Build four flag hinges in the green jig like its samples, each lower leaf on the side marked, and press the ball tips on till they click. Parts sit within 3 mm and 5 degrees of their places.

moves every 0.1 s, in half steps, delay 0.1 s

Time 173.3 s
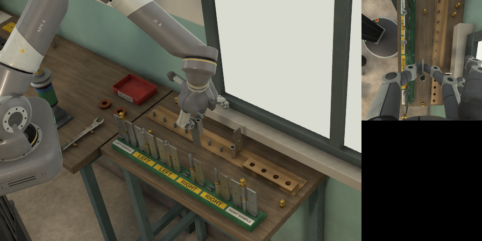C541 R472790574485596523568493573000t500488676i530607670m500511678r470607670e411660576

R494500500481500481500
R496500499484500484500
R497500501489500488500
R498500499492500493500i500501500m500494498r500501499
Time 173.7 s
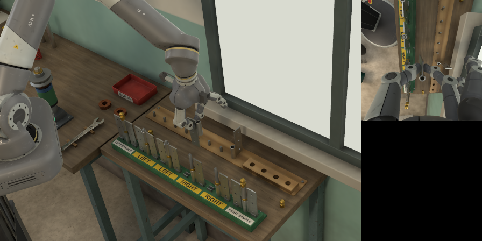C541 R471790574499599511567493574000t500488676i530607670m500511678r470607670e400658583

R498500499495500496500
R500500500497500497500
hold
hold
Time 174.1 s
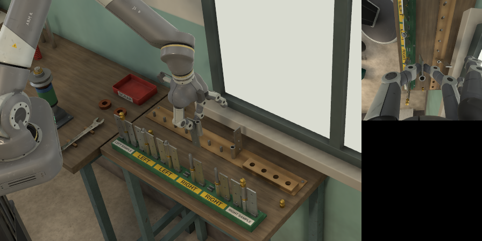C541 R471790574502600507567493574000t500488676i530608669m500511678r470608669e396658586

hold
Rt500508497i500501499m500487494r500502500
Rt500516493i500499500m500476487r500500501
Rt500523488i500496502m500466479r500495503
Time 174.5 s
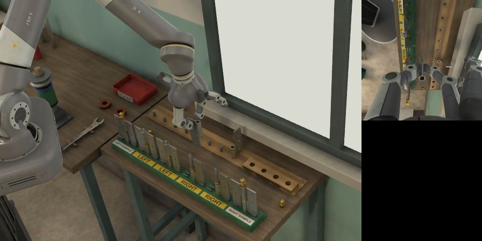C541 R471790574502600507567493574000t500488676i530608669m500510678r470610668e396658586

Ri500493504r500495503
Ri500492505m500466480r500494503
Ri500492504r500494503
Ri500494503r500494503
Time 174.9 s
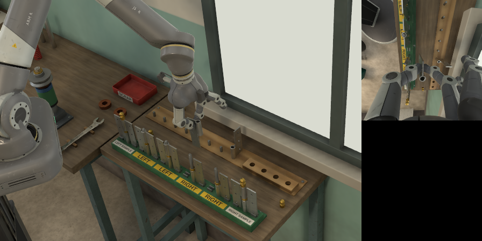C541 R471791574502600507567493574000t500490675i530601673m500510678r470604672e396658586

Rt500521489i500496502r500494503
R497498497i500497501r500494503
R490488486504500501500
R480480472507500505500
